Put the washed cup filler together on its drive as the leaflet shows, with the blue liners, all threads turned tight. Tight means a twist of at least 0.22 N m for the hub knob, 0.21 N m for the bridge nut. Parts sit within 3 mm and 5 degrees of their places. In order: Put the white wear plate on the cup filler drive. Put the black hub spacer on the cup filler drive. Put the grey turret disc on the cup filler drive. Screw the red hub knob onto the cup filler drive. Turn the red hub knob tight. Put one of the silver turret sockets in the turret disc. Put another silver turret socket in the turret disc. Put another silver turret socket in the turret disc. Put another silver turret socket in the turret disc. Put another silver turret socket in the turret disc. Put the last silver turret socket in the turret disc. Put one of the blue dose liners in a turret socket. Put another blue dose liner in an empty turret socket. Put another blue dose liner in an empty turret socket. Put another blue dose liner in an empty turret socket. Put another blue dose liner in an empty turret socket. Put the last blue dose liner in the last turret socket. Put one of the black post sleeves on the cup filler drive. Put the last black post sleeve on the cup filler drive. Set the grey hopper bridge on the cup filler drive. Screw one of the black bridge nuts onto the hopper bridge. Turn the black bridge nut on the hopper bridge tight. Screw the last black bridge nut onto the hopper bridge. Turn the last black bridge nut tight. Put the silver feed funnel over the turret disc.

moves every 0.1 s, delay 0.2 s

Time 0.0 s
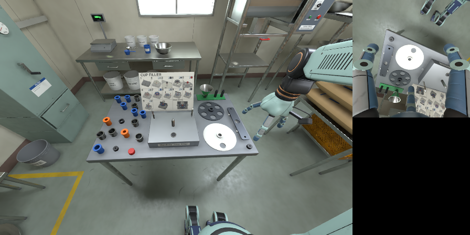C549 R590597326500600500400500507142t500418647i571541647m429541647e557508249

hold
B502502502
B507506507
B513513513
B519519520
B524525526
B529530531
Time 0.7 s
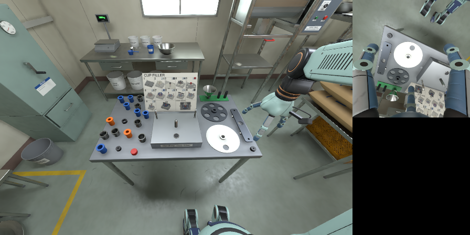C548 R590597326500600500400500507142t500418647i571541647m429541647e557508249

B532533534
B535535537
B536537538
B535536538
B533535537
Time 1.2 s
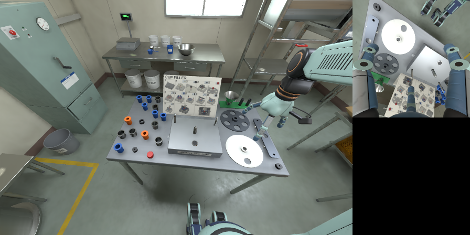C549 R590597326500600500400500507142t500418647i571541647m429541647e559508246

B530532533
B528528529
B523523524
B517517519
B511511512
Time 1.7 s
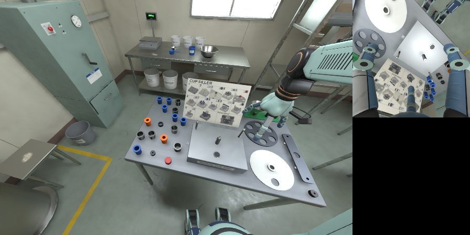C549 R590597326500600500400500507142t500418647i571541647m429541647e559508247

hold
hold
hold
hold
hold
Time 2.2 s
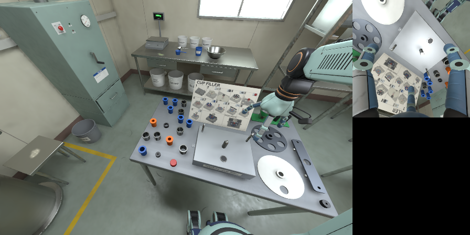C549 R590597326500600500400500507142t500418647i571541647m429541647e557508249

R506502497t500504500i496498500m504498500
R515507492500501500500t500512500i490494500m510494500
R523519488500502500500i490494500m510494500
R528531486500503500500t500510499i491495499m509495499
R531538485500503500500t500506500i491495500m509495500
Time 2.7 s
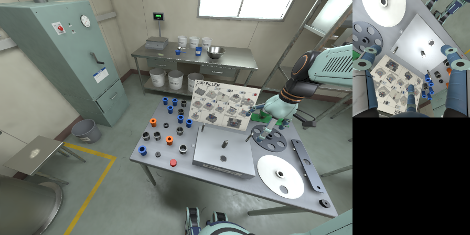C549 R594599324500600500400500508131t500426647i563537647m437537647e558508249

R532541484500502499500t500505500i490495500m510495500
R532541483500502499500t500505500i490494500m510494500
R532541483500503499500t500507500i490494500m510494500
R532540484500503499500t500508500i490494500m510494500
R532541484500503499500t500508500i490494500m510494500
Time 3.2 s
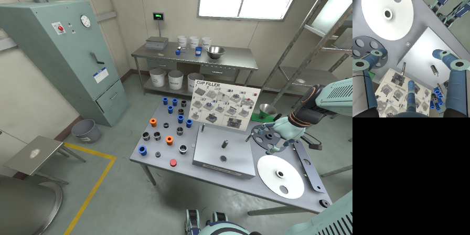C549 R611620315499600500401499513101t500437647i549528647m451528647e565511255

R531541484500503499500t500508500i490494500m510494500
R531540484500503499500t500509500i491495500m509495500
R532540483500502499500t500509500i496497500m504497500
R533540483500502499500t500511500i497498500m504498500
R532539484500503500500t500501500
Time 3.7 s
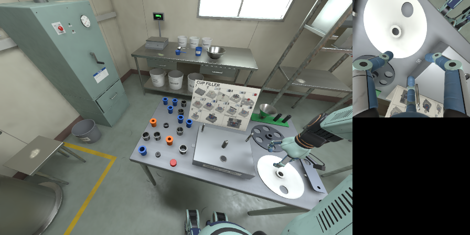C549 R630645305500600500402500518069t500452647i534520647m465520647e582520266

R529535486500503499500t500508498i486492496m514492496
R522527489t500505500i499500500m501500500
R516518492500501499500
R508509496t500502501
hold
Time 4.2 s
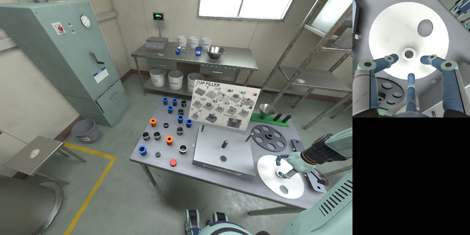C549 R643661298500600500402500522053t500461646i528516646m472516646e595529270

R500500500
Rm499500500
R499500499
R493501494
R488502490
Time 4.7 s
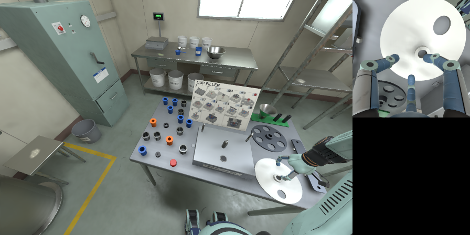C549 R644662297500600500403500523059t500462647i532519647m468519647e597530270

R486502488500501500500
R487502489
R493501493
R498500498
R500500500
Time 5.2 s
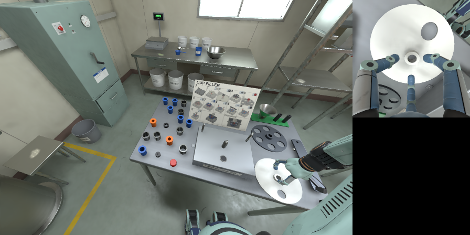C549 R638663292500600500403500523059t500462647i532519647m468519647e595527269

hold
R500502500
R501508500
R501515500
R501517500
R500514500
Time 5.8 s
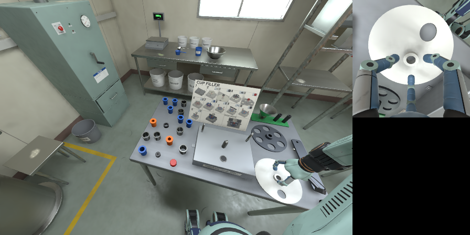C549 R638665292500600500403500523059t500462647i532519647m468519647e597530270

R500508500
hold
hold
Rt500506500i494497500m505497500
Rt500512500i489494500m511494500
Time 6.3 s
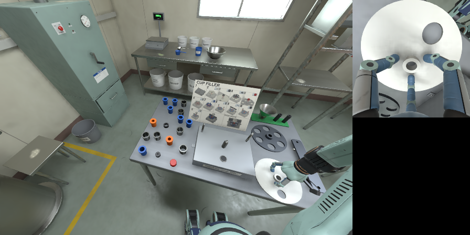C549 R638670292500600500403500523059t500462647i532519647m468519647e599532271

Rt500512500i489494500m511494500
Rt500511500i490494500m510494500
Rt500507498i492495497m508495497
Rt500515493i480488489m518489490
Rt500521488i473484482m526485483
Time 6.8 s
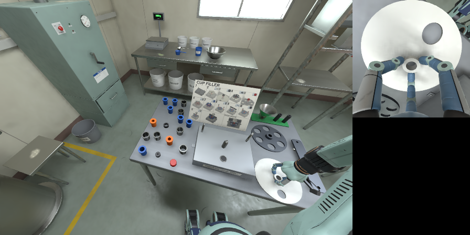C549 R638670292500600500403500523036t500474648i523514648m478513647e599532271

Rt500517491i478487487m520488488
R500498500t500517492i479487488m520489489
R500492500m520490489
R499484500i480486489m521490489
R496472500
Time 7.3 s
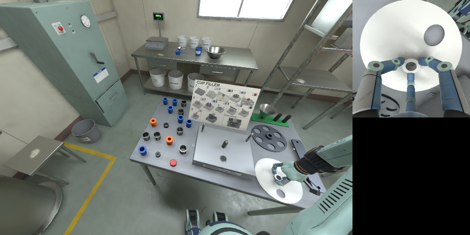C549 R638670292500600500403500523034t500475646i521514646m478511646e599532271

R491461501t500518492i479485488m522489488
R481456502t500521490i476483485m525487485
R471457504t500523489i473482483m528486483
R461464507t500524488i472482481m529485482
R454473509
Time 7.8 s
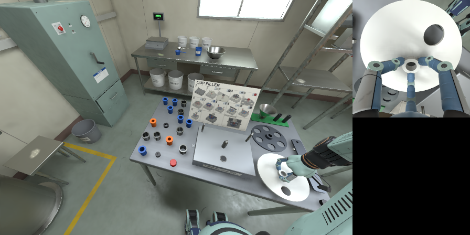C549 R632652293500600500403500523033t500475646i521513646m479512646e588522265

R451479512
R450480516
R452482522
R455482527
R458483532
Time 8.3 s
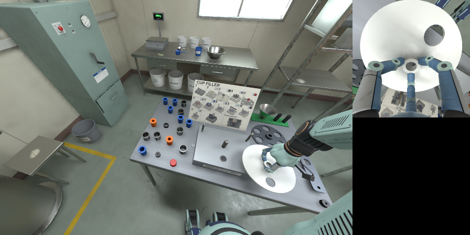C549 R608638300501600500403501523033t500475646i521513646m479512646e568512256

R459484536
R461486538
R462489539
R463496537
R464503534
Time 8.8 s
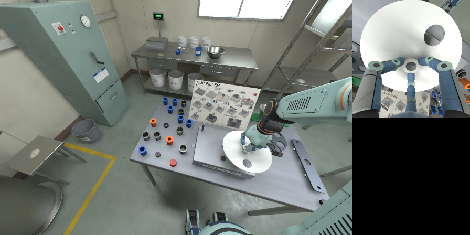C549 R583629320501600499403501523033t500475646i521513646m479512646e560511257

R471508526
R480510516
R490507508
hold
hold
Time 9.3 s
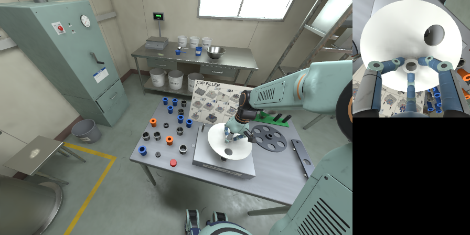C549 R571632331500600499403501523033t500475646i521513646m479512646e558514264

hold
hold
R500501499501498500500
R501502499501496500500i472481481m529486482
R501502500500495500500
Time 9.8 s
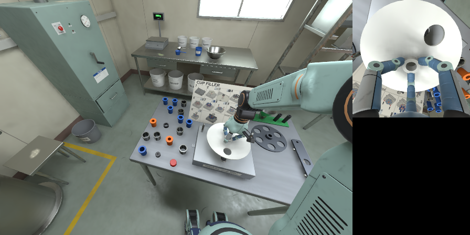C549 R570633332500600500403500523033t500475646i521513646m479512646e558514265

R501502500500496500500
R500504500500497500500
R500506500
R500507500
R500508500
